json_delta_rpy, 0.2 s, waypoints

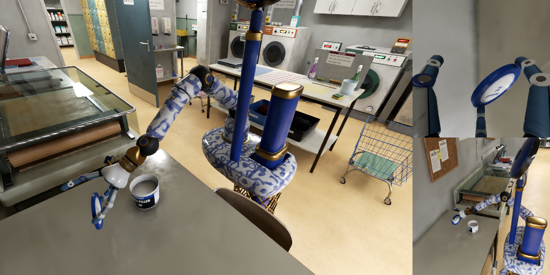R 44 758 148, 7 85 -53, -49 -43 -76, 138, tips 0 -82 147, 65 37 147, -65 37 147. Camera -486 783 669, 59 -59 -55, -69 -72 4

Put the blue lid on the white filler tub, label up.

{"arm": {"position": {"x": 3.4, "y": -33.1, "z": 17.1}, "rotation": {"roll": -3.5, "pitch": 18.2, "yaw": -14.2}, "grip": 0.87, "thumb": {"thumb_x": 0.0, "thumb_y": 0.1, "thumb_z": 0.0}, "index": {"index_x": -3.8, "index_y": -0.5, "index_z": 0.8}, "middle": {"middle_x": 3.8, "middle_y": -0.5, "middle_z": 0.8}}}
